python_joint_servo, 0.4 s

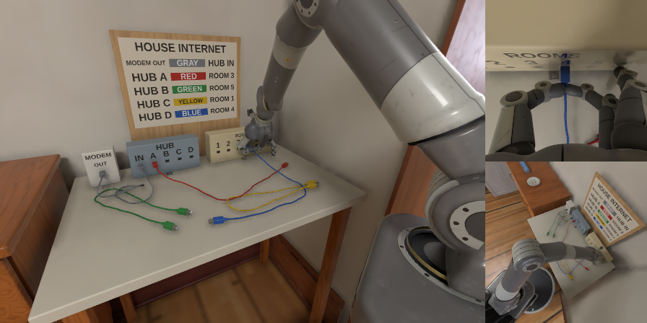R joints 3 39 -32 99 39 26 49, 675 -329 863, 42 -26 -87, -48 -88 3, 0, tips 0 -13 157, 30 94 176, 0 8 159, -30 94 176. Torso joints 662. Base. Camera 165 402 1223, 55 -72 -42, -79 -61 1
arm.servo_j([0.056, 0.674, -0.559, 1.732, 0.680, 0.445, 0.848])
arm.gripper.move(0.000)
arm.move_thumb(0.000, -0.013, 0.157)
arm.move_index(0.030, 0.094, 0.176)
arm.move_middle(0.000, 0.008, 0.159)
arm.move_ring(-0.030, 0.094, 0.176)
torso.move(0.662)
base.move(0.000, 0.000, 0.000)

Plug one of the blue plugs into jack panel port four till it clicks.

arm.servo_j([0.051, 0.635, -0.562, 1.765, 0.675, 0.435, 0.834])
arm.gripper.move(0.031)
arm.move_thumb(0.000, -0.029, 0.158)
arm.move_index(0.030, 0.120, 0.160)
arm.move_middle(0.000, 0.027, 0.160)
arm.move_ring(-0.030, 0.122, 0.159)
base.move(0.001, 0.000, 0.000)
